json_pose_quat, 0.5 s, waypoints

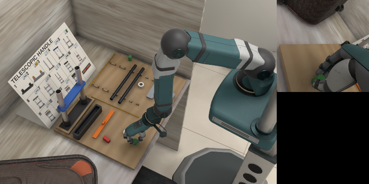R 388 307 50, 0 0 -100, 76 65 0, 11, tips 15 32 124, 21 57 125, 4 59 125. Base. Camera -82 989 1456, 34 -51 -79, -83 -56 1
{"arm": {"position": [0.388, 0.307, 0.050], "rotation": [0.002, -0.417, -0.909, -0.001], "gripper": 0.011, "thumb": [0.015, 0.032, 0.124], "index": [0.021, 0.057, 0.125], "middle": [0.004, 0.059, 0.125]}, "base": [0.000, 0.000, 0.000]}

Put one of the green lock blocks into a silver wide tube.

{"arm": {"position": [0.396, 0.308, 0.071], "rotation": [0.001, -0.418, -0.909, 0.000], "gripper": 0.000, "thumb": [0.016, 0.039, 0.123], "index": [0.021, 0.053, 0.123], "middle": [0.004, 0.056, 0.124]}}
